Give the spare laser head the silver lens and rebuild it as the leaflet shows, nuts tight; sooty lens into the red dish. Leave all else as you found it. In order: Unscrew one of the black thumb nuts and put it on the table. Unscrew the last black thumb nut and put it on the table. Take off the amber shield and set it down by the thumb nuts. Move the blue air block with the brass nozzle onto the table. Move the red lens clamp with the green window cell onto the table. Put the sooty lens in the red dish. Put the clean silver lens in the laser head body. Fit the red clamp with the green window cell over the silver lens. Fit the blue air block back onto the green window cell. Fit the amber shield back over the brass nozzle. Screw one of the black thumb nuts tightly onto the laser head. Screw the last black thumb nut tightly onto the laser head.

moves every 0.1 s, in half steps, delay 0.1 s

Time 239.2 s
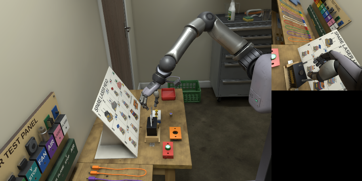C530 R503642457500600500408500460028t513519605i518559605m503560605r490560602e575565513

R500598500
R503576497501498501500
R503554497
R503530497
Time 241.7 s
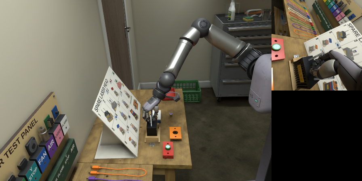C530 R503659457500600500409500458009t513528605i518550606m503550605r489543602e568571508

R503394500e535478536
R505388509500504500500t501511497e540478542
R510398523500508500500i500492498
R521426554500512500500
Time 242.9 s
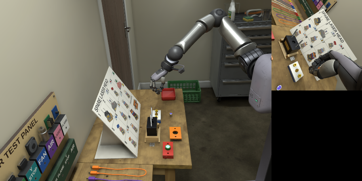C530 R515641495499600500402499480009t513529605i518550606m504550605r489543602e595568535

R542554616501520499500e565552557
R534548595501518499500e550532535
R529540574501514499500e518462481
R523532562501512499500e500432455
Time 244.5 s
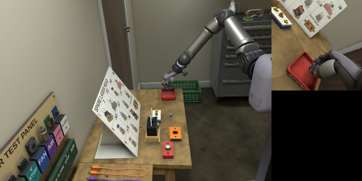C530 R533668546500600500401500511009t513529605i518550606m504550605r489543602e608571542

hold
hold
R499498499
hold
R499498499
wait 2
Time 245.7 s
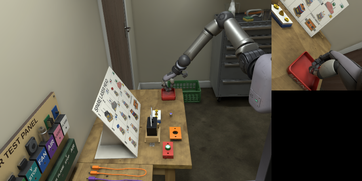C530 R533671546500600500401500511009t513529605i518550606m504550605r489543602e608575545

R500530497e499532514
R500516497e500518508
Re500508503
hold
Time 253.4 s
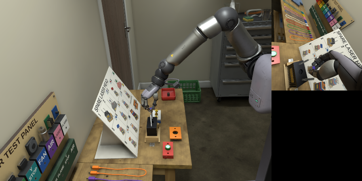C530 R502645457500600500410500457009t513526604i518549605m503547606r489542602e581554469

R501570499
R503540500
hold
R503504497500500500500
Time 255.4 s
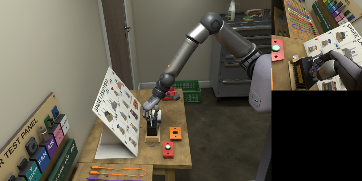C530 R503659457500600500409500458009t513526604i518549605m503547606r489542602e572560483

hold
Rt499507498m501494497
hold
hold
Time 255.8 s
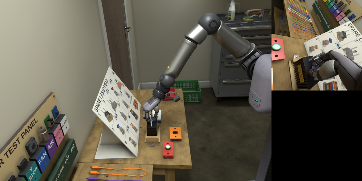C530 R503660457500600500409500458009t513526604i518549605m503547605r489542602e570562486

Rt499504500i500498500m500497499
Rt500501500i500501500m499500500
R501496499t500499500i500502500m500502500r500502500
R501494499t500498500i500503500m500503500r500503500
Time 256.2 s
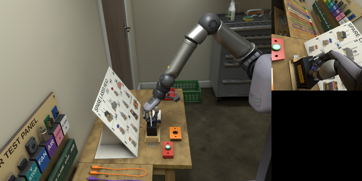C530 R503660457500600500409500458011t513525605i518549605m502548606r489542602e570562486

R501490499t500496500i500504500m500504500r500505500
R501484499t500494500i500507500m500509500r500510500
R501470499t500497500r500510500
R501460499m501505500r500511500
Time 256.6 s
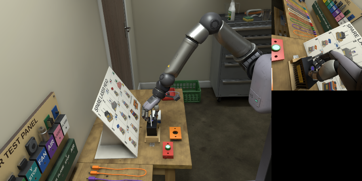C530 R503658457500600500409500458022t512521605i518555605m502554606r489550602e571561484

R501464499t500501500e521482470
Re509490508
Re498498531
Re497502535
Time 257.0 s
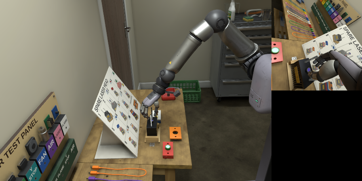C530 R503653457500600500409500458024t512521605i518557605m503557606r489558602e575558478

Re495502531
Re496502525
Re497502521
R500494497t500498500i500503500m500503500r500502500e499500517
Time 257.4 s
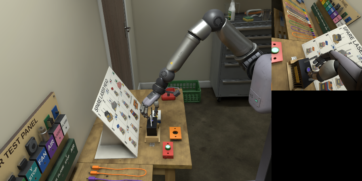C530 R503653457500600500409500458024t512521605i518557605m503557606r489558602e574558484

R502462496500504500500t500489500i500511500m500511500r500511500e520482495
R503424495500508500500t500484500i500516500m500516500r500515500e544462471
R511408482500514500500e563454444
R520414466500518500500e566460424
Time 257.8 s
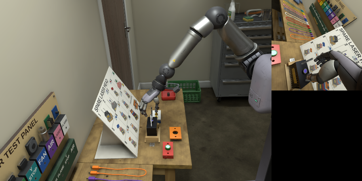C530 R503646457500600500408500460048t512510605i518570606m503570606r489570602e577555484

R532450442500522500500e560474406
R540490424500526500500r500501500e553492394
R539520427500524500500e536506406
R527524452e520508439
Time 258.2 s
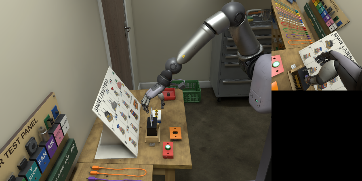C530 R508639447500600500404500472056t512505605i518574605m503574606r489574602e587550469

Re507506472
hold
hold
hold
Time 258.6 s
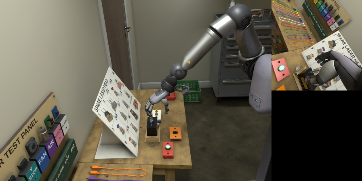C530 R510641443500600500403500477057t512505605i518574605m503574606r489574602e590551461

R501498499
hold
R500500497
R499508487497498503500
R496520466493496507500
R495536443485496511500
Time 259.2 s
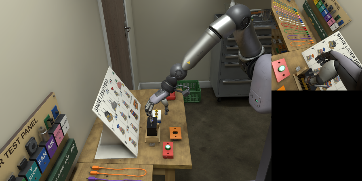C530 R510642442499600499403499476057t512505605i518574605m503574606r489574602e589551462

R493550426481498515500
R496558423482506516500e428538546
R504562435485516513500e420548555
R515564457494526505500e420556561
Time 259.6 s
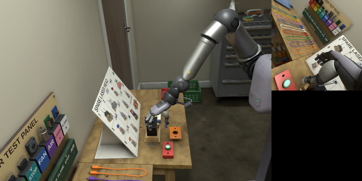C530 R508650430491599489403488477057t512505605i518574605m503574606r489574602e581555466

R528564480504532496500e424562560
R538560498513532488500e435564556
R542550511518528481500e446560548
R540538515517522480500e461548538
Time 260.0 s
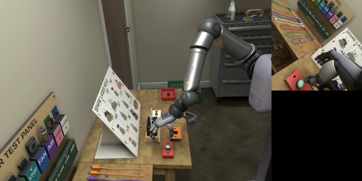C530 R513661426491599493401491494057t512505605i518574605m503574606r489574602e568565476

R530524513512514484500e476532524
Re489516512
R508504503
R503500500501500499500
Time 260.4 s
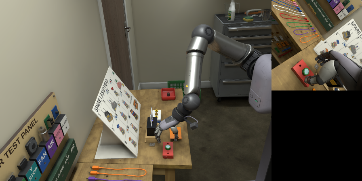C530 R518665428500600499400500502057t512505605i518574605m503574606r489574602e563571481

hold
hold
hold
R501516499
R501534499
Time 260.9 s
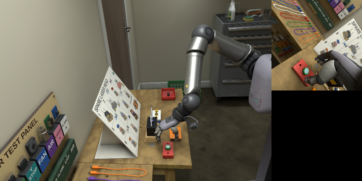C530 R518665429500600500400500502057t512505605i518574605m503574606r489574602e563572481

R501556499
R501566499
R500562500
R501548499
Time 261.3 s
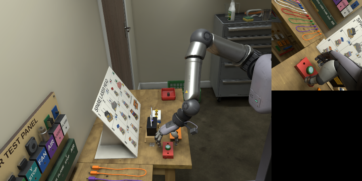C530 R518673429500600500400500502057t512505605i518574605m503574606r489574602e561576479

R501528499
hold
hold
Rt500504500i500496500m500496500r500496500
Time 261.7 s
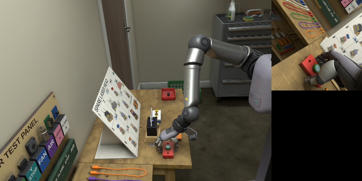C530 R518679428500600500400500502057t512505605i518574605m503574606r489574602e559580477

Rt500511500i500489500m500489500r500490500
Rt500505500i499498500m500499500r500495500
Rt500501500i500498500m500498500r500498500
Rt500501500i500498500m500498500r500494500
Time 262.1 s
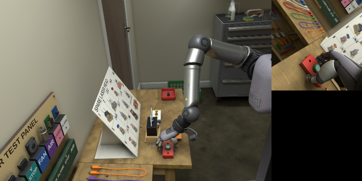C530 R518680428500600500400500502044t512511605i518568606m503567606r489567602e559581477

Rt501509499i500493499m500494499r500496500
Rt501515498i500490499m500494499r500495500
Rt501518497i500490499m500495499
Rt501518497i500489499m500494499
hold
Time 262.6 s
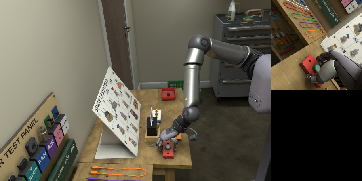C530 R518680428500600500400500502041t513512605i518566606m503565605r490564602e559581477

Rr501496499
Rt500518497
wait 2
R501484499
R501466499
R500438500e516462518
R501414501e523450525
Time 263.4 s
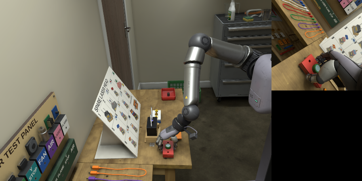C530 R518677428500600500400500502041t513511605i518566606m503565605r490563602e560579477

R501396501e531440531
R501388504e536438535
R493388517e537444545
R483392534e537452556
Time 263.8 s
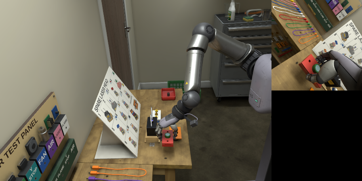C530 R517660429500600500400500502041t513511605i518566606m503565605r490563602e564570482

R471404555e533464567
R462416572e529476574
R456430583e523488576
R451444589e520496573
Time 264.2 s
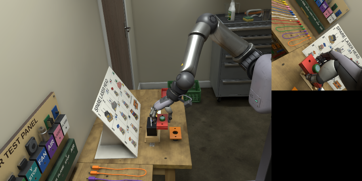C530 R512644438500600500400500502041t513511605i518566606m503565605r490563602e570563493

R453462588e513506566
R457480581e508512554
R468500561e502514538
R479514540501502501500e496514522
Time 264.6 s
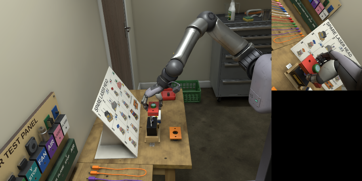C530 R504638453500600500400500502041t513511605i518566606m503565605r490563602e573563504

R490516519e494510508
hold
hold
hold
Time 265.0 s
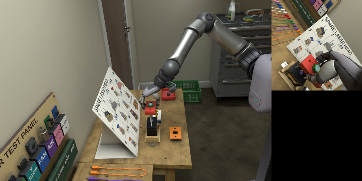C530 R502641457500600500400500503041t513511605i518566606m503565605r490563602e572565507

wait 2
R500502497499498499500
R499508499497496497500
R499512499
R501516499t499518497i499490498m501495499r499498500
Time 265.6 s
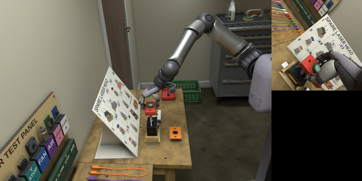C530 R502642457501600499400501501041t513511605i518566606m503565605r490563602e572565507

R501524499499500499500
R503534497
R501548499
R501558499
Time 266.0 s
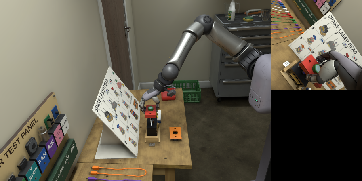C530 R502647457502600498400502501041t512511605i517565605m504565605r489564602e570567507

R501556499
R501546499
R501536499r501497499
R501528499
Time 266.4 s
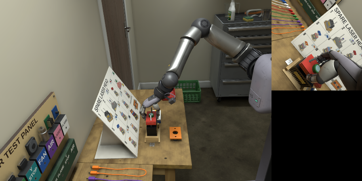C530 R502656457502600498400502501041t512511605i517565605m504565605r489564602e567570505

R501516499
hold
hold
hold
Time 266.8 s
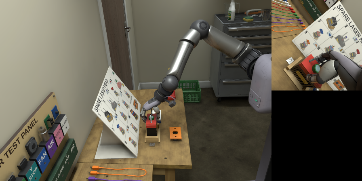C530 R502659457502600498400502501041t512511605i517565605m504565605r489563602e566572504

Rt499509499i500495500m500498500r500499500
Rt501500500i500499500m500499500r500499500
R501496499t500499500i500501500m500502500r500502500
R501494499t500498500i500503500m500503500r500503500
R501490499t500497500i500504500m500504500r500504500
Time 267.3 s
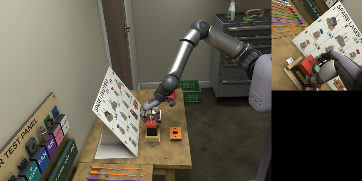C530 R502659457502600498400502501045t513509605i517567605m504566606r489565602e566572504

R501484499t500494500i500507500m500507500r500509500e505498509
R503474500t500496500i500505500
R504466507
R511462530
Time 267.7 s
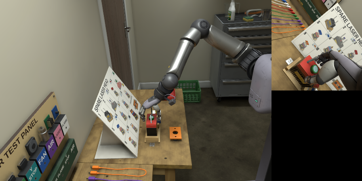C530 R502656457502600498400502501056t513504605i518573605m504573606r489573602e567571505

R517468558501500501500
R523482589t500501500
R527500608e548502583
R530520615501500501500e546514588
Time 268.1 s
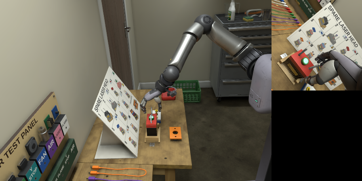C530 R505651468501600499400501501056t513505605i518573605m504573606r489574602e572568512

R529538613e542526583
R527556602e531536571
R524568583e519544558
R517568555503502500500
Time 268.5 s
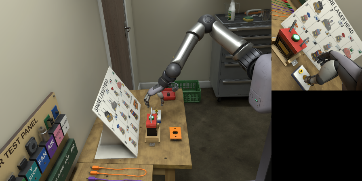C530 R509658487500600499400500501056t513505605i518573605m504573606r489574602e580572526

R510558532
R504538513
hold
R501504499
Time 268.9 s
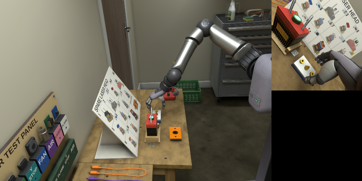C530 R511668492500600500400500502056t513505605i518573605m504573606r489574602e580578531

hold
hold
R496508490
R492520483
R492540483
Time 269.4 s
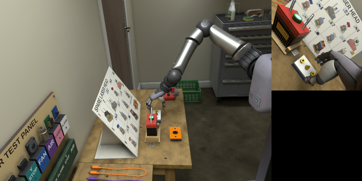C530 R510668492500600500400500502056t513505605i518573605m504573606r489574602e579578531

R498552489
R500554494
R501544499
R501528499
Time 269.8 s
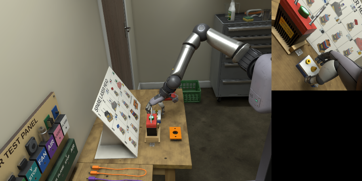C530 R509676490500600500400500502056t513505605i518573605m504573606r489574602e575583530

hold
hold
Rt500503500i500497500m500496500r500496500
Rt500510500i500490500m500490500r500490500
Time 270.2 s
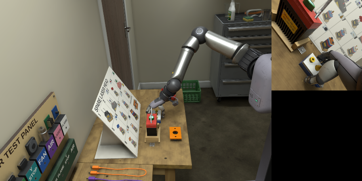C530 R509680490500600500400500502056t513505605i518573605m504573606r489574602e573586530

Rt500504500i500498500m500499500r500494500
Ri500499500m500498500r500498500
Rt500501500i500498500m500498500r500495500
Rt500508499i500493499m500495499r500497500
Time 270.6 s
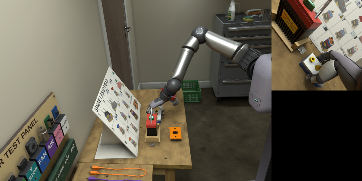C530 R510680490500600500400500502047t513510605i518569606m504569606r489567602e573586530

Rt501515498i500490499m500494499
Rt501517497i500490498r500497499
Rt501518497i500489499m500494499
Rm500493499
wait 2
R501482499
R501464499
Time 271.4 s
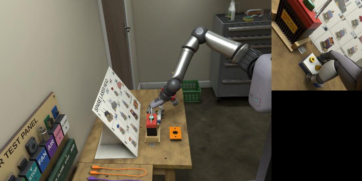C530 R509680490500600500400500502041t513512605i518566606m503565606r489564602e573586530

R500434497
R503410497
R502390496
R500380494
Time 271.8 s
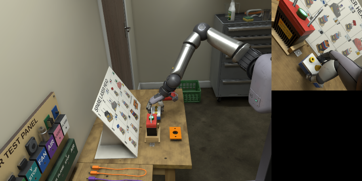C530 R509671490500600500400500502041t513512605i518566606m503565606r489564602e577580530

R498378483
R496382469
R490394444
R484410423t499518497m500494498
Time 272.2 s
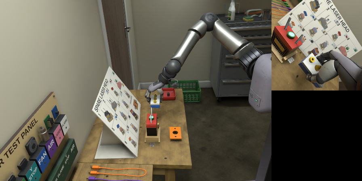C530 R509652488500600500400500502041t513512605i518566606m503565606r489564602e583569528

R481434401e475472439
R478454391500500497500
R478478388
R480496394
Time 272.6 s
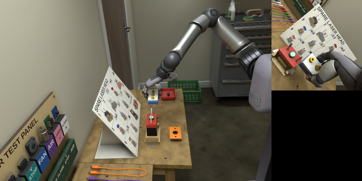C530 R506639474500600500400500502041t513511605i518565606m503565605r489564602e581563518

R485508414
R489514437
R496512466
R499506484
